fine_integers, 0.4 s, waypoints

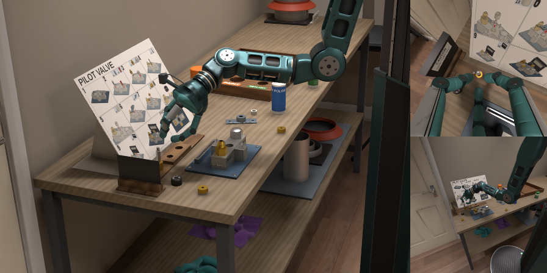R 560 -131 962, 56 -15 -82, -67 -65 -34, 25, tips 0 -21 152, 18 10 152, -18 11 153. Base. Camera 1010 1365 1636, -32 -86 -40, -93 36 -3
56033,-13138,96239,-26079,12505,-9054,2537,0,-2096,15232,1805,1042,15223,-1832,1058,15254,0,0,0

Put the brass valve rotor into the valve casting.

58277,-13578,94270,-28061,13434,-2205,2565,0,-2107,15208,1805,1111,15236,-1892,1019,15266,0,0,-1
